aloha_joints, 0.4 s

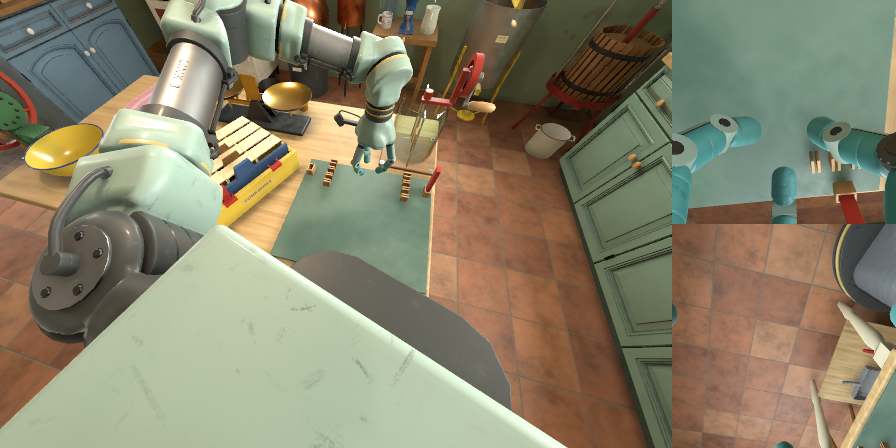R joints 128 88 -93 119 -145 164 52, 291 -460 1137, 0 0 -100, 0 100 0, 142, tips 0 -82 147, 71 41 147, -71 41 147. L joints 105 37 -114 100 -106 87 74, 506 197 960, 0 0 -100, 77 64 0, 36, tips 0 26 147, 22 -13 147, -22 -13 146. Torso joints 384. Base. Head 32 59. Camera 82 35 1402, 43 27 -86, 53 -85 0
[1.829, 0.643, -1.996, 1.751, -1.851, 1.516, 1.297, 0.25, 0.000, 0.026, 0.147, 0.022, -0.013, 0.147, -0.022, -0.013, 0.146, 2.227, 1.530, -1.632, 2.083, -2.532, 2.871, 0.906, 1.00, 0.000, -0.082, 0.147, 0.071, 0.041, 0.147, -0.071, 0.041, 0.147, 0.384, 0.000, 0.000, 0.000, 0.564, 1.033]

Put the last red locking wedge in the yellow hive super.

[1.787, 0.410, -1.978, 1.462, -1.776, 1.515, 0.851, 0.25, 0.000, 0.026, 0.147, 0.023, -0.013, 0.147, -0.022, -0.013, 0.146, 2.228, 1.530, -1.632, 2.084, -2.532, 2.872, 0.906, 1.00, 0.000, -0.082, 0.147, 0.071, 0.041, 0.147, -0.071, 0.041, 0.147, 0.384, 0.000, 0.000, 0.000, 0.562, 1.033]
